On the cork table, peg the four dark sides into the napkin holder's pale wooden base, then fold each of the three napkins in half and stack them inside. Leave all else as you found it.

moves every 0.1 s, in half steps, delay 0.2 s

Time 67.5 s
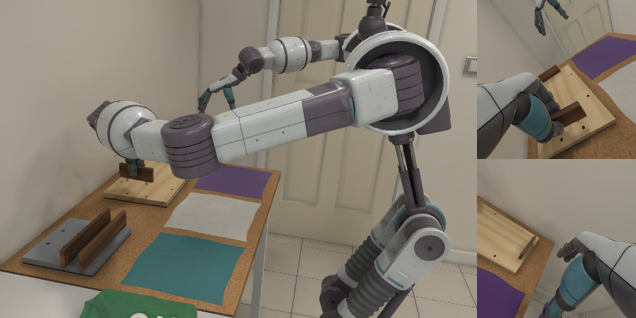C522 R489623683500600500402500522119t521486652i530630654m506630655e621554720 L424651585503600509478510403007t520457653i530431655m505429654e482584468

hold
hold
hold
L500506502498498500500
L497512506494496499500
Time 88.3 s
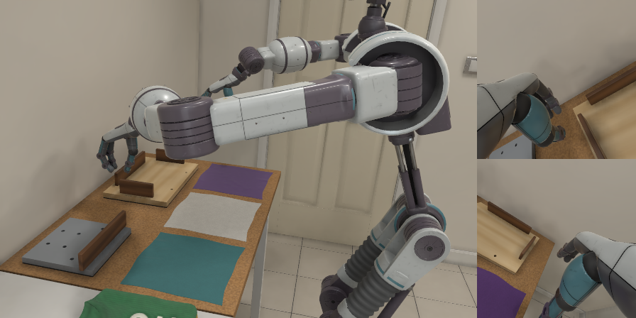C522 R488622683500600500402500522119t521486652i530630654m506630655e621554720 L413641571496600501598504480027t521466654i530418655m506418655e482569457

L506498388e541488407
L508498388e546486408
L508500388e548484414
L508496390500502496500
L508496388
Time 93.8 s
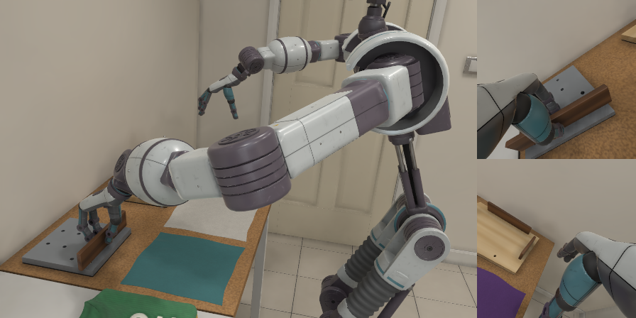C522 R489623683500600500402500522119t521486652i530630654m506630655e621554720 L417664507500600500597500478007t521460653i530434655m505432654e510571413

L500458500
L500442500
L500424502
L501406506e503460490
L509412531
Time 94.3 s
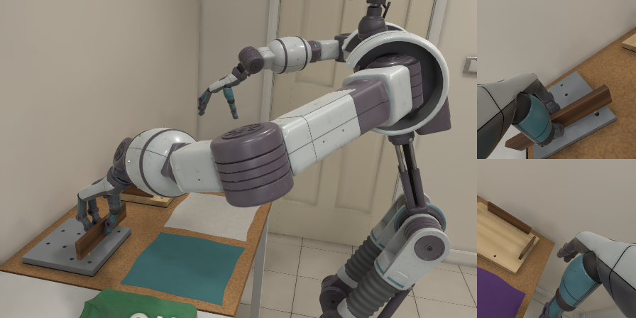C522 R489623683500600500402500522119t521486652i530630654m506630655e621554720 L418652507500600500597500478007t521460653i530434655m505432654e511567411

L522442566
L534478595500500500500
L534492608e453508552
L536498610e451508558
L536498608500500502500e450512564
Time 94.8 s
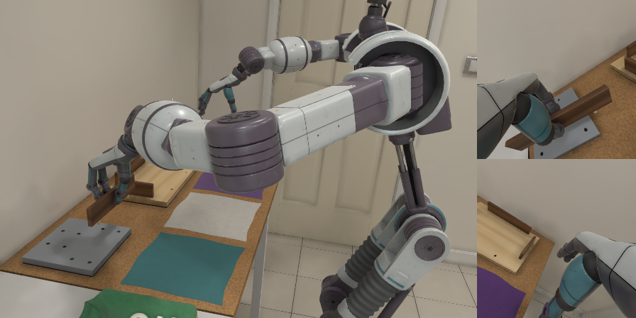C522 R489623683500600500402500522119t521486652i530630654m506630655e621554720 L424639524499600501597501478007t521460653i530434655m505432654e505564417

L538500608e450516568
L537500606e451516572
L536500608e453516576
L536500608500500502500e455516580
L538500608e458516585
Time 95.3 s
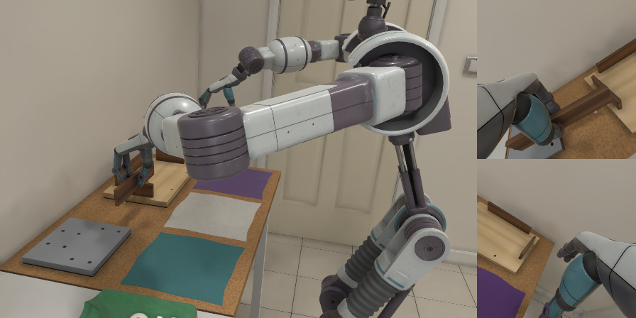C522 R489622683500600500402500522119t521486652i530630654m506630655e621554720 L433639552498600501598502478007t521460653i530434655m505432654e492568435

L538500608500500502500e460516589
L536498608e463514593
L539504606500500502500e467516595
L536498608e471512598
L538500608e475514600
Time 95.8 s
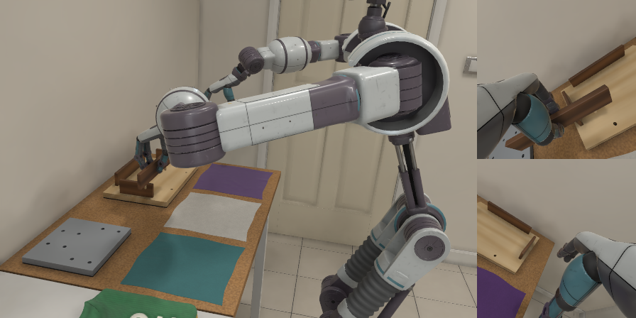C522 R489623683500600500402500522119t521486652i530630654m506630655e621554720 L443639581497600501598503478007t521460653i530434655m505432654e481572459

L538500608502502502500e479514602
L537500606e485512603
L535504602500500502500e491514602
L532512593e497516596
L526532571500500502500e501524572
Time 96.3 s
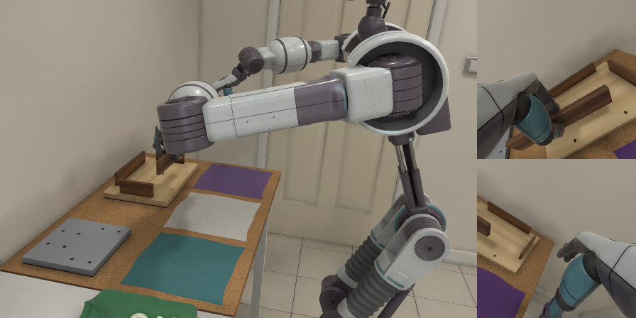C522 R488622683500600500402500522119t521486652i530630654m506630655e621554720 L452640609495600501597505478007t521460653i530434655m505432654e476575486

L516556542e506534543
L507568517e510538521
L502562504e509532507
L500542500
L502522498
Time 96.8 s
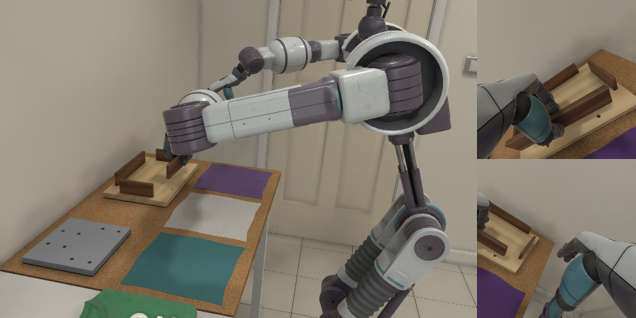C522 R488622683500600500402500522119t521486652i530630654m506630655e621554720 L456653620495600500597505478007t521460653i530434655m505432654e478583498

hold
L500498500
hold
L498502500502500500500
L498508502502498498500
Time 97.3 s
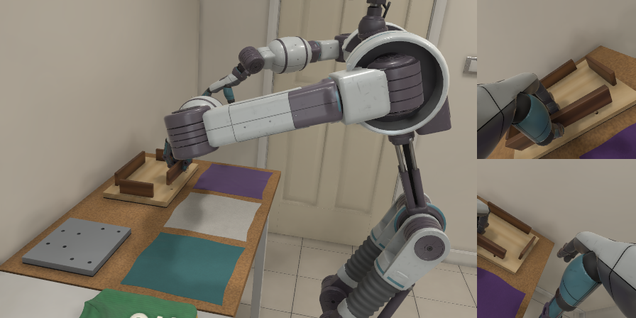C522 R489623683500600500402500522119t521486652i530630654m506630655e621554720 L456656619495600501597505478007t521460653i530434655m505432654e478585498

L496512502502496498500
L496514502502496498500
L496510502t501484496m501504498
hold
L500500500
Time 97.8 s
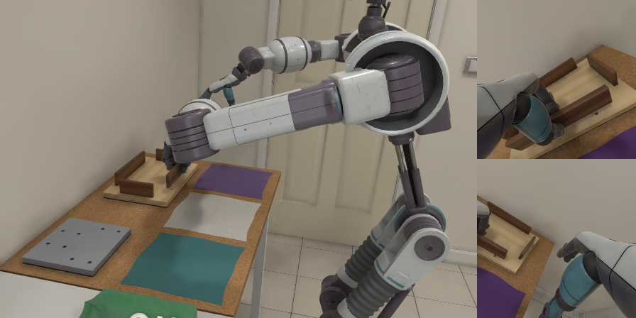C522 R489623683500600500402500522119t521486652i530630654m506630655e621554720 L455658620496600502598504480007t521460653i530434655m506432654e479587498

hold
hold
hold
L500500500498498498500
L500500502498496496500
L500498502498496498500
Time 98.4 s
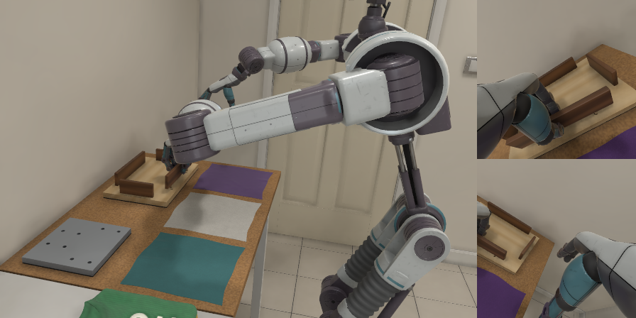C522 R489623683500600500402500522119t521486652i530630654m506630655e621554720 L455659620496600502598504481007t520460653i530434655m506432654e479587498

hold
hold
hold
L498506498500498500500
L498512498
L500516498500498500500
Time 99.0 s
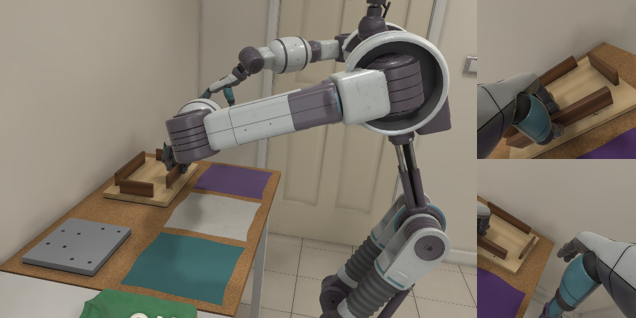C522 R489623683500600500402500522119t521486652i530630654m506630655e621554720 L455659620497600501598503483007t520460653i530434655m506432654e479587499

L500516500e502502504
L500518500
L500518500
L500514500
L500506500
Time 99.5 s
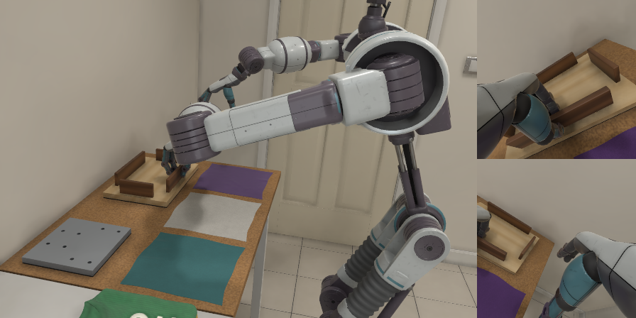C522 R489623683500600500402500522119t521486652i530630654m506630655e621554720 L455663620497600501599503484007t520460653i530434655m506432654e480589500

Lt503483495i500511496
hold
Lt502487496i500508497m500504498
Lt500496499i499503499m500501500
Lt499500500i499500500m500499500
Lt500501500i499499500
Li500499500m500499500
Lt500501500i500499500m500499500
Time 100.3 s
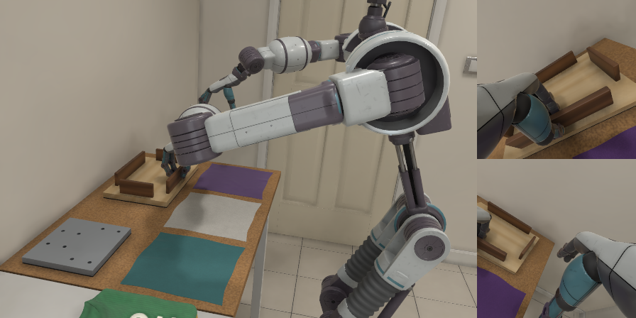C522 R489623683500600500402500522119t521486652i530630654m506630655e621554720 L455664620497600501599503484009t520462653i530433655m506431654e480589500

Lt500503500i500497500m500497500
Lt501506500i500491499m500491500
Lt501507500i500486500m500489500
Lt501504500i500489500
Lt501500500
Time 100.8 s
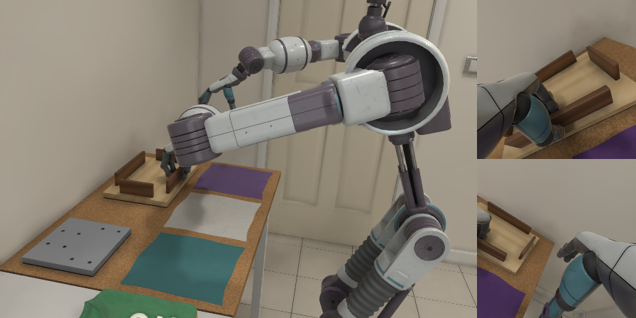C522 R489623683500600500402500522119t521486652i530630654m506630655e621554720 L455664620497600501599503484020t520466653i530427654m506425654e480590500

Lt501498500
Lt500497500
Lt500498500
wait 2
L500496500
L500476500
L500452500
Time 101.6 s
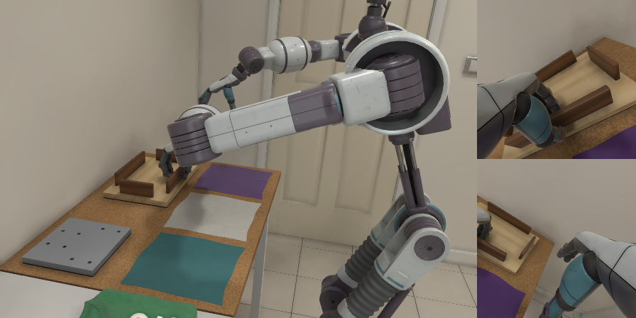C522 R489623683500600500402500522119t521486652i530630654m506630655e621554720 L455664620497600501599503484027t521466653i530418655m506419654e480589500

L500430500e486462497
L500422500e486454499
L500426502e488458499
L498440502
L500468500498500498500
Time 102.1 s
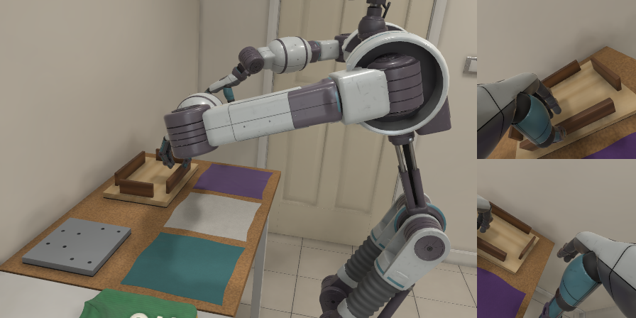C522 R489622683500600500402500522119t521486652i530630654m506630655e621554720 L455649620497600501599503484027t521466653i530418655m506419654e477581499

hold
L500500500
hold
hold
hold
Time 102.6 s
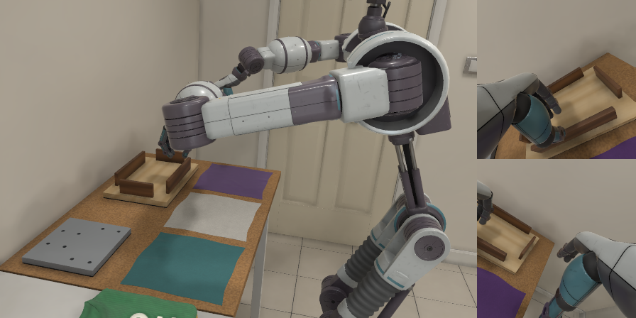C522 R489623683500600500402500522119t521486652i530630654m506630655e621554720 L455643620498600501599502484027t521466653i530418655m506419654e477579499

Rm500499500
Ri497500500m500482500
Ri494500500m500450485
Ri493500499m502433457
Ri495500499m503447443
Rm503475456
hold
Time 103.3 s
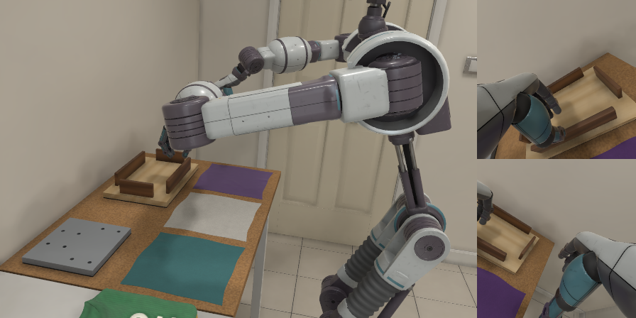C522 R489623683500600500402500522092t521486652i523629653m507568626e621554720 L455643620498600501599502484027t521466653i530418655m506419654e477579499

Rm500499493
Rm500500498
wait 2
Lt500501500i500498500
Lt500509502i499487502m500507496
Lt499526503i496471503m501522475
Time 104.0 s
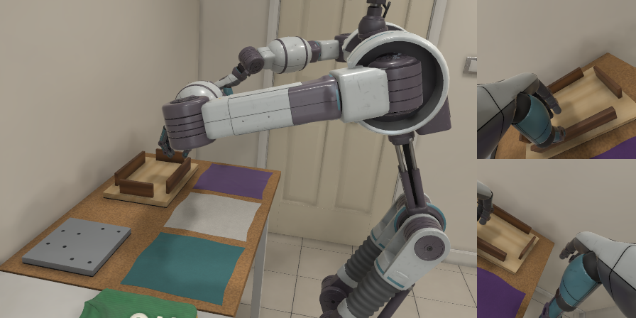C522 R489623683500600500402500522085t521486652i522629653m509555593e621554720 L455643620498600501599502484027t521466653i530418655m506419654e477579499

Lt500539500i494464500m502526455
Lt501533497i493470496m502516449
Lt501524496i496480495m501502468
Li498490497m501500485
Lm500501494
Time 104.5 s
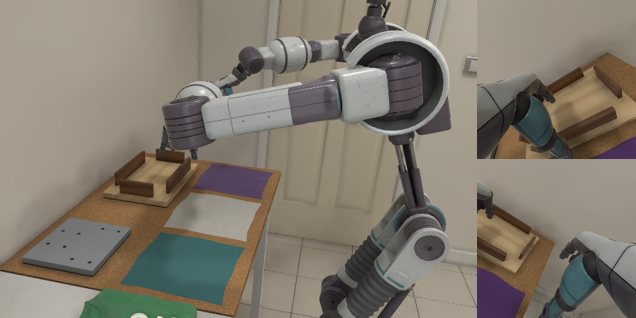C522 R489623683500600500402500522085t521486652i522629653m509555593e621554720 L455643620498600501599502484078t522508653i522375654m508445599e477579499

hold
hold
hold
R515512489t500502501i499490502 L526500496t500493502i500502501
R532528477498500500500t500506501i499487502 L557502493502502498500t500490502i500505502
R549542464t500509501i500486501 L587504492502504498500t500487501i500508502e503512494
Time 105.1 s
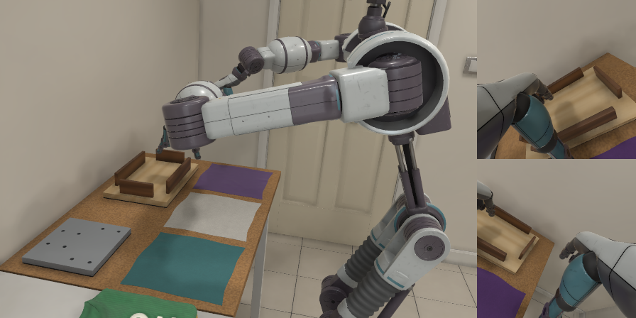C522 R489623683500600500402500522085t521486652i522629653m509555593e621554720 L455643620498600501599502484085t522514652i522371653m508446593e477579499

R558550457498502500500t500511501i500488500 L599502489502504498500t500489500i500510501e502508498
R564554454496502500500t500511501i500489500 L607502490500506498500t499491500i499510500e504514502
R564558456496500500500i500489500 L605504489500506496500t499491500i499507499e505520507
R558562457496500500500t500504498i500494500 L607508490500506496500t500490500i500507499e507522511
R554568461496500500500t500506499i500495500 L603514489500504496500t500490500i500508500e509526513
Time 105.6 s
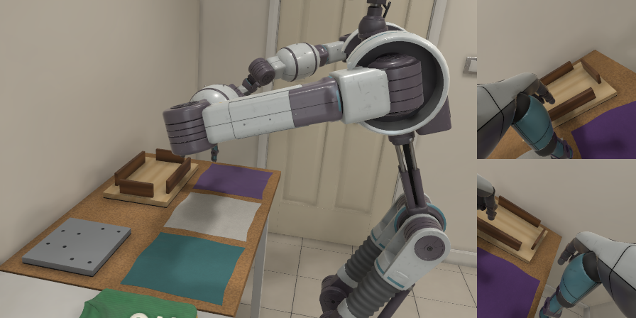C522 R503635673500600498403500523060t522501654i521607654m509555593e629553719 L479644617499600503598502480060t521497654i521386655m508446593e478583498

R541576470t500509499 L589536492500504496500t500498500i500510500e513536515
R528582480498500500500t500510500 L569562494t500498500i500504500e515544511
R513570489t500506500 L539568495t500499500i500504500e513540507
R504548496t500501500i500499500 L514554497i500503500e510528501
R500526500t500504500i501495500m500500499 L502530498t500502500i500499500
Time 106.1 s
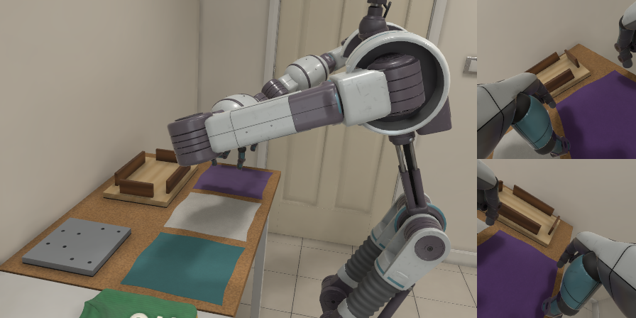C522 R514654665499600496403500523046t522512653i521601654m509555593e629556719 L502653615501600504597500477046t521488654i521397655m508446593e481593501

R500508500t500501500i500500501m499500500 L502510500t501493499i501507499m500500499
Rt500503500i500501500m499500500 Lt500500499i500501500m501500500
Rm500500501 Lt500499500i500502500
Rm501500500 Lt499501500i499498500m500500501
Li500499500
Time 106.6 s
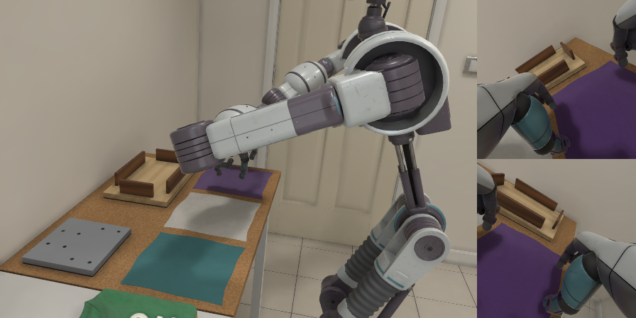C522 R514659664499600496403500523042t522515653i522600655m508555593e628557719 L503658615501600504597500477041t522485653i522401655m509446592e482595501

Lt500499500
L498500502
hold
hold
hold
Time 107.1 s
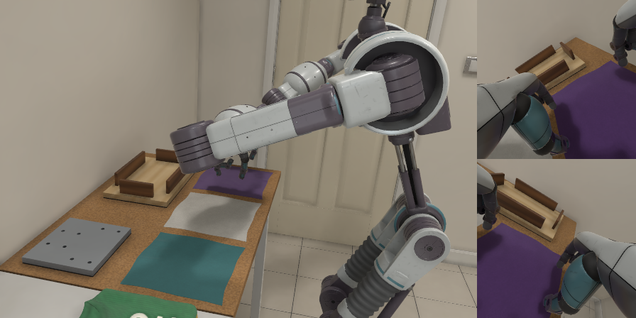C522 R514659664499600496403500523042t522515653i522600654m509555593e628557719 L502659615501600504597499477042t521485653i522400655m508446593e482595501

R502516502 L502516500
R502532502 L502532502500502500500
R504546502 L502546504e508520501
R502548502500502500500 L500548504e508518501
R502540502 L502542502e508516499
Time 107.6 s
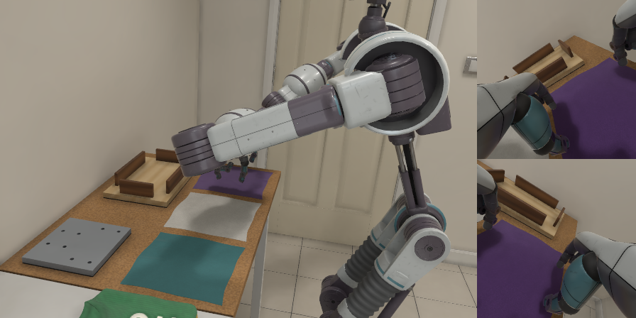C522 R514664665500600496403501523042t522515653i522600654m509555593e626559720 L503664616502600504597499476042t521485653i522400655m508446593e483597501

R502530500 L502528500e506514499
R502520502 L500518500e504508498
R500516500 L500518498e502508498
R498508500
L500508500
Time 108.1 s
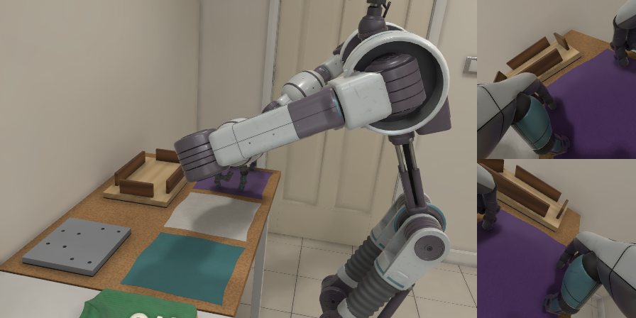C522 R514672665499600496403500524042t522515653i522600654m509555593e623561719 L503671616501600504597500476041t521485653i521400655m508446593e484600501

hold
L500506500i500499500
hold
R500504500
R500506500 Li500498500
R500508500
hold
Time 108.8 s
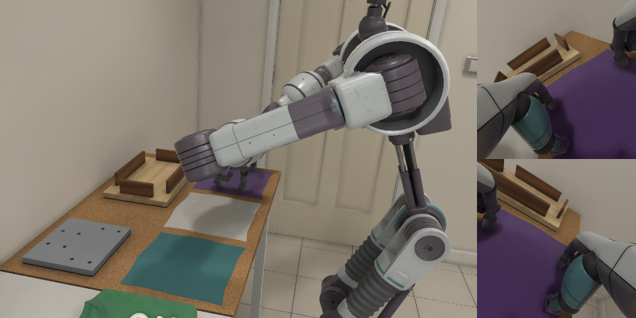C522 R515672665499600496403500524042t522515653i522600654m509555593e623562719 L503672616501600504597500476041t521485653i521400654m508446593e484601501

Ri499501501
hold
Rt500502500i500498500 Lt500498500i500501500
Lt500499500
Rt500513499i502487498m500500498 L498506500t500491500i501509500m500500498
Rt501526496i503474496m500499496 Lt501479497i502522498m500501496
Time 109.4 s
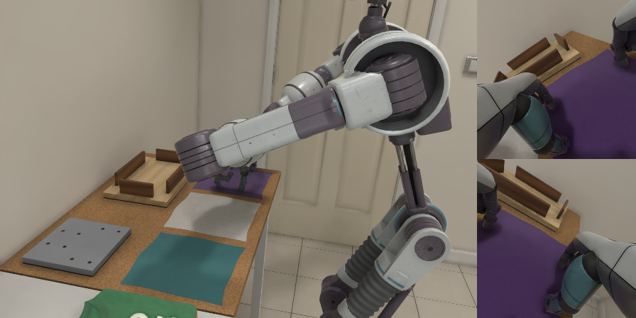C522 R514672665498600496403499524041t522516653i521600655m509555593e623562719 L503672616501600504597500476041t521484653i521400654m508446593e484601501

Rt502534493i505465493 Lt502467493i504534493
Rt502526495i504475495m500500496 L502508500t502472493i504531493m500500496
Rt500510499i501490499m500500496 Lt499513503i498489502m500500503
Rt499497503i499504503m500500496 Lt498527506i496473506m500500503
Rt500495503i499505503m500500496 Lt498528505i496473505m500500503
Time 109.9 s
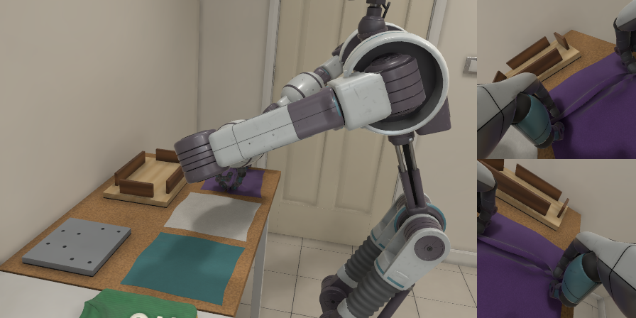C522 R515673665499600496403500524000t523547648i525569649m509554588e623562719 L503673616501600504597500476000t523453647i525431649m508446588e484601501

R500500500t500496502i499504502m500500496 L498504500500500500500t499520501i497479502m500499502
Rt500498501i500501501m500500496 Lt500514500i498482501
R498502502t500501501i500499501m500500496 Li498484500
Rt500502500m500501497 Lt500499500
Ri500499500 L496506500t500494500i499489500
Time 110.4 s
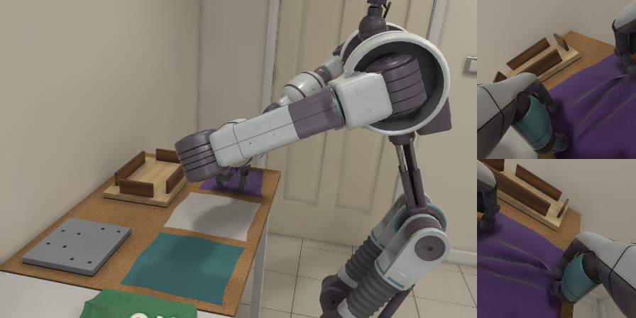C522 R515673665499600496403500524000t522544651i525572652m509554581e623562719 L503671616501600505597500476040t521486653i522405655m509445593e484601501

Ri500499500m500502499 Lt500493500i499493500
Rt499499501i499502501m500501500 Li499494500
Rt499497501i499503501m500500501 Lt500496500i499496500
R500506500t499493502i499507502m500499503 L494510499i500497500
R498508502t499485502i498515502m500499504 L492512501498498498500t500497500i500498500
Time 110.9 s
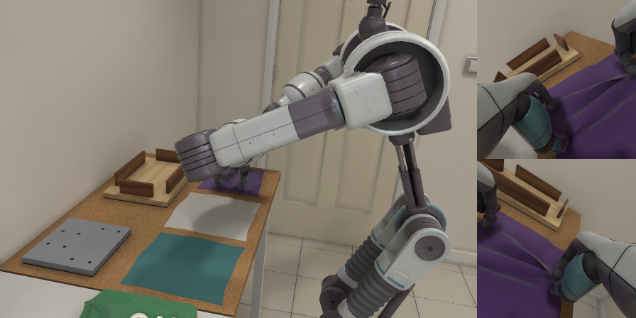C522 R515673665499600496403500524000t522545651i525570653m509556579e623562719 L503672616501600505597500476039t521482653i521399655m508445593e484601501

Rt499480502i497520502m499499511 L492514501i500499500
R498510502t499480501i497521501 Lt500496499i500499500
Rt500482501i498518501m500500507
Rt500485501i498516501m500500503 Li500499501
Rt500486501i498515501m500500502 Li500499501
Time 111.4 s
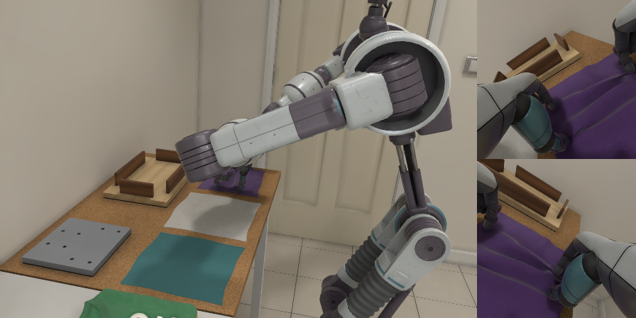C522 R514672665499600496403500524017t521531652i523584654m508554590e623562719 L503672617501600504597500477037t521481653i521401654m508445593e485601502

Ri498513501 Li500500501
Rt500490500i498511501 Lt500500501
Ri498510501 Lt500501501
Rt501505500i499500500 Lt500502500
Rt501520498i501488499m500500497 Li501500500
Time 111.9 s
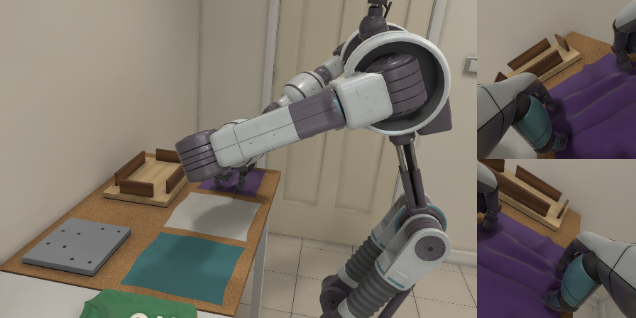C522 R515672665499600496403500524033t521520653i522592654m508554593e623562719 L502672617500600505597501477034t521478653i521402655m508445593e485601502

R498510504t502533494i503476495m500499496 Lt501503500
Rt503538491i505468492 Li501500500
Rt503526492i505472491m500500496
Rt501511497i502489497m500500496 L500512498
Rt500503500i500497500m500500496 Li500500501
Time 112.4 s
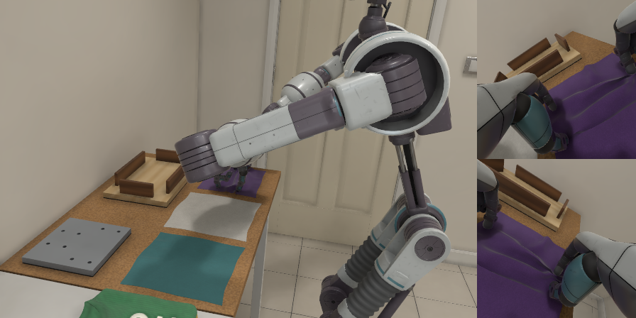C522 R514673665499600496403500524000t523549648i525570650m509553589e623562719 L502672617500600505597501477035t521480653i521404654m508445593e484601502

Rt499497503i499502502m500500496
Rt499495503i499504502m500500496
Rt500495503i499505503m500500496
Rt500494502m500501497 Lt499500500
Rt500494502i499505502m500502499 Li500500499
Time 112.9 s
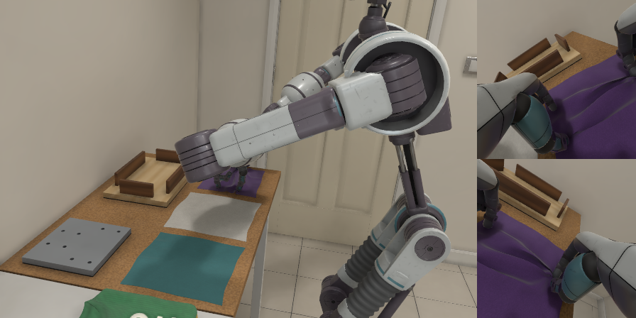C522 R514673665499600496403500524000t522549650i525570651m509554582e623562719 L502671617500600505597501477036t522481653i521404655m508445593e484601502

Ri499506502m500501502
Rm500500504
Rt500495502i499507502m500499505
Rm500500505
Rt500494502m500500504
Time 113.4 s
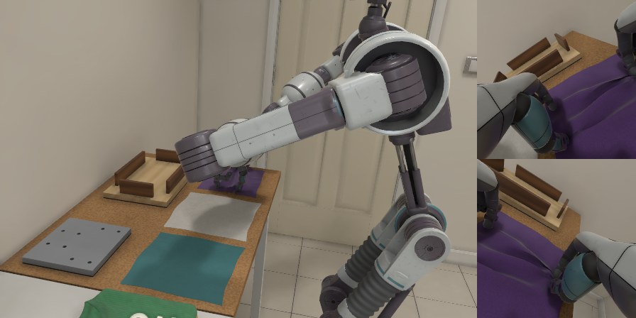C522 R514673665499600496403500524000t522547651i525570652m509555583e623562719 L502672617501600504597500477036t522480653i521403654m508445593e484601502

Rm500500504
Ri499506502 Li500501501
Rm500500502
Rm500500502 Li500502501
Rt499495502
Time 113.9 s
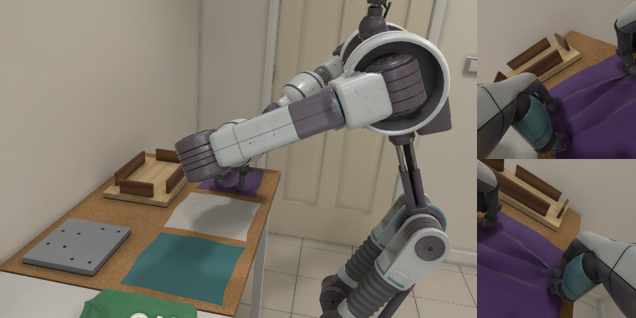C522 R514673665499600496403500524000t522546651i525572653m509554589e623562719 L502672617501600504597500477036t521480653i521403654m508445593e484601502

hold
Lt499500501
Ri499504501
hold
hold
hold
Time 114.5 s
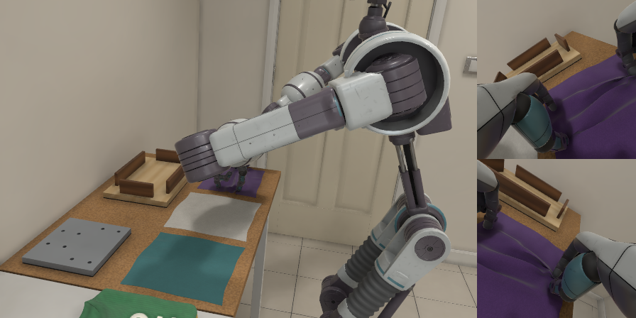C522 R514672665499600496403500524000t522546652i524573653m509554591e623562719 L502671617501600505597500477035t521480654i521404655m508445593e484601502

Rm500500501
Rt500496501 Li501502499
Lt500501499
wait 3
Lt499500500
Li500502501
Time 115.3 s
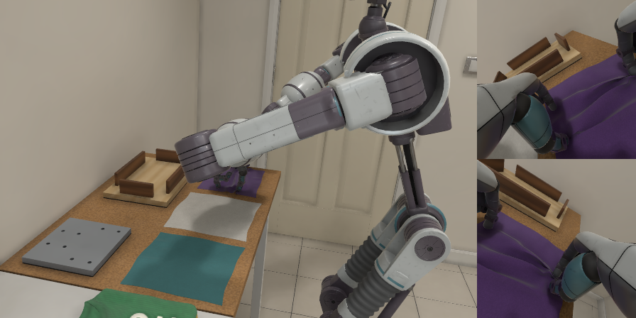C522 R514672665499600496403500524000t522546652i524573653m509554591e623562719 L502672617501600504597500477036t522481653i522403654m508445593e484601501

hold
hold
hold
Li500502500
hold
Lt500499500
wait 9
Lt500499501
hold
hold
hold
Rt500493501i499506501
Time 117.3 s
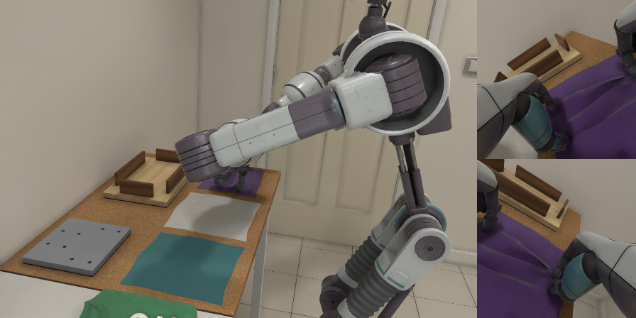C522 R514672665499600496403500524000t522546652i524573653m509554591e623562719 L502671617501600504597500477035t521480654i521404655m508445593e484601502

Rt500489501i499509501m500500501
R500508502t500487501i499510501
Rt499487502i498511502m500500501 Lt500499499
Rt499488502i498510502
Rt499489502i498510502
Rt499489501i498510502
